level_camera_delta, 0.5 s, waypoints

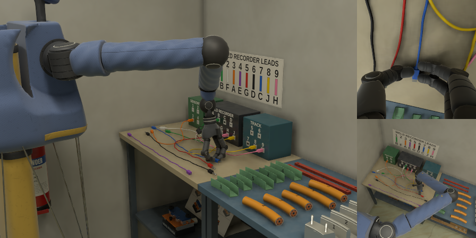R 160 734 1958, 12 98 -15, 69 2 72, 6, tips 0 -16 158, 15 11 159, -15 13 160. Base. Camera 739, 0 26 97, 100 2 0

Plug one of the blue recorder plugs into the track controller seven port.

R502477501500499500494t500516490i500488493m500485492 B500500500
